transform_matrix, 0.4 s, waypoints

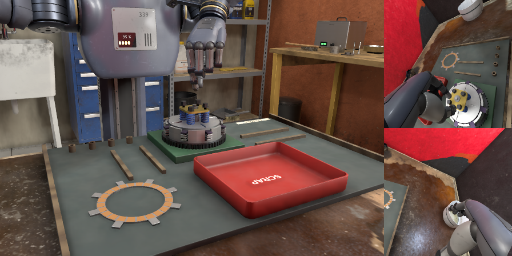R 461 -345 297, 0 0 -100, 92 -39 0, 96, tips 15 -12 123, 21 106 124, 4 106 125, -13 107 122, -28 104 102. L 436 53 144, -1 1 -100, -77 63 1, 6, tips 15 -32 125, 16 -62 126, 6 -44 71, -10 -39 64, -21 -39 58. Camera 1061 -232 268, -87 38 -31, 40 92 2
right matrix: 0.386 0.923 0.001 0.461 0.923 -0.386 0.000 -0.345 0.001 0.001 -1.000 0.297; gripper: 0.096; thumb: 0.015 -0.012 0.123; index: 0.021 0.106 0.124; middle: 0.004 0.106 0.125; ring: -0.013 0.107 0.122; little: -0.028 0.104 0.102
left matrix: -0.633 -0.774 -0.005 0.436 -0.774 0.633 0.007 0.053 -0.002 0.009 -1.000 0.144; gripper: 0.006; thumb: 0.015 -0.032 0.125; index: 0.016 -0.062 0.126; middle: 0.006 -0.044 0.071; ring: -0.010 -0.039 0.064; little: -0.021 -0.039 0.058

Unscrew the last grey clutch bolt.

right matrix: 0.386 0.923 0.001 0.461 0.923 -0.386 0.000 -0.346 0.001 0.001 -1.000 0.297
left matrix: -0.934 -0.357 0.000 0.441 -0.357 0.934 0.003 0.047 -0.002 0.003 -1.000 0.140; thumb: 0.015 -0.033 0.124; index: 0.015 -0.061 0.126; middle: 0.006 -0.044 0.074; ring: -0.010 -0.040 0.066; little: -0.021 -0.039 0.059
